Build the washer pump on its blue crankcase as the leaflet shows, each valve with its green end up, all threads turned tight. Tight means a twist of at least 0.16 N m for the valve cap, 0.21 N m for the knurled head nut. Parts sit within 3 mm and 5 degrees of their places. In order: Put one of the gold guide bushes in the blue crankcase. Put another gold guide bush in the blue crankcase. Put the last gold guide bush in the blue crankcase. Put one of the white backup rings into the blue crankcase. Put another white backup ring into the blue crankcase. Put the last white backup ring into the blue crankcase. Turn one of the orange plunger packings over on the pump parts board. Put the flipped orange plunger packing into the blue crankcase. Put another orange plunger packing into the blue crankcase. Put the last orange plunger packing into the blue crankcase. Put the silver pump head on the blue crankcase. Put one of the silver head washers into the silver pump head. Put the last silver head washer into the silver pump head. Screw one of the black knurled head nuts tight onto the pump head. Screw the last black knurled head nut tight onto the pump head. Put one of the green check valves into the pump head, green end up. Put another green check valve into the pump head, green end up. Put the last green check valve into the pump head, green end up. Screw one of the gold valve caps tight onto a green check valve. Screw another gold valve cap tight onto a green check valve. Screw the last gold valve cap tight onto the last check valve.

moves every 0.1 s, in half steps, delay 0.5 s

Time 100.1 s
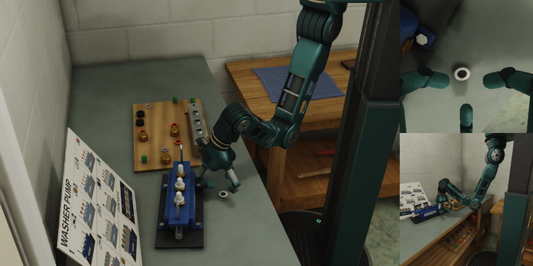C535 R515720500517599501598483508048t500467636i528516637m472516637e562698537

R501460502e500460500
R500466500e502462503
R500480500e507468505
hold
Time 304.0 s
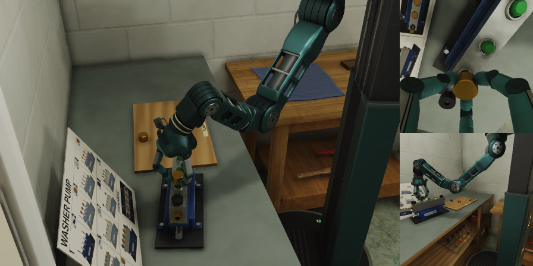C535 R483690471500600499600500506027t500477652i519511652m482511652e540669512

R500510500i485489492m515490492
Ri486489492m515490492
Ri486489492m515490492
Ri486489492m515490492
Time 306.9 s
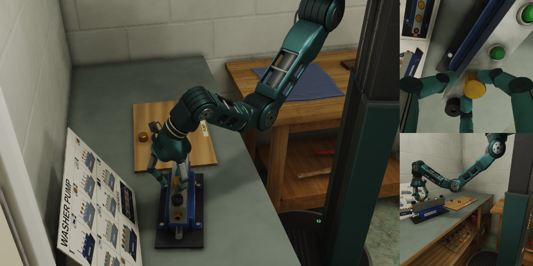C535 R483694469501600501600499506037t500476652i526515654m479512653e540669511

R544504455i501500500m509495497
R553502506i497498499
R517498560i493496498m501499500
R465500540
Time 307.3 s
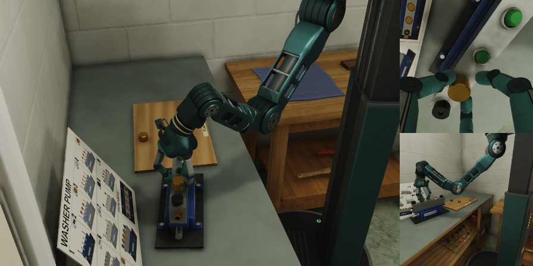C535 R480693473500600500600500506037t500475652i520512652m472516655e538669513

R440500482t500508498
R482500451t500502500
R544504455i501500500m508495497
R553502506t500499500i497498499
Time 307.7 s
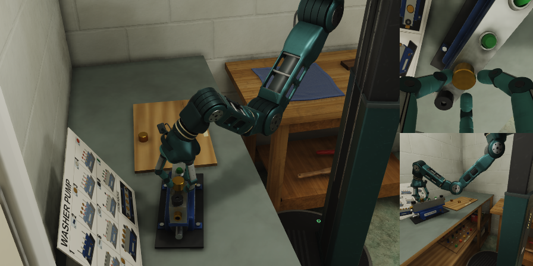C535 R485694475500600500600500506035t500472653i521512652m478513653e542673514

R518498558i493496498m501499500
R465500540
R439500484t500508498i499499500m499500501
R482500451t500503500
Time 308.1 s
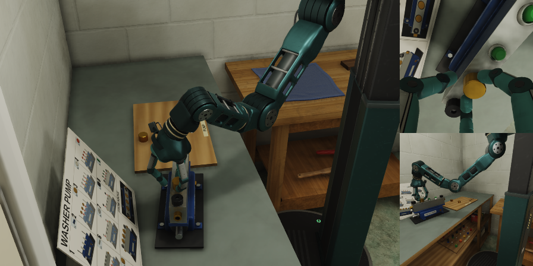C535 R483694469501600501600499506036t500476652i526515654m479512653e540669511

R544504455t500501500m509495497
R553502506t500499500
R518500558i493496497m501499499
R465500540
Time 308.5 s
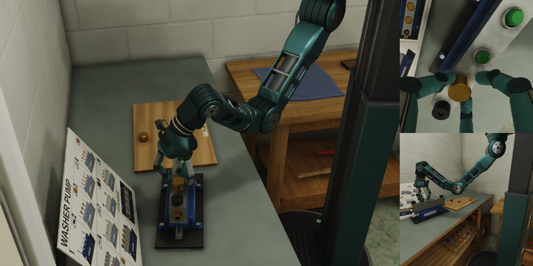C535 R480693473500600500600500506037t500475652i520512652m472516655e538669513

R439500484t500508498i499500500
R482500451t500503499
R544502455t500501500m509495498
R553502506t500499500
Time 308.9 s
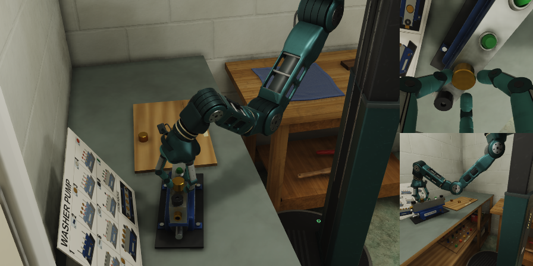C535 R485694474499600500600501506036t500469654i521512652m480511652e542673514

R518500558i493496497m501499500
R465502540t500505499i497498499
R438500483t500508498i499500500
R482500451t500503499
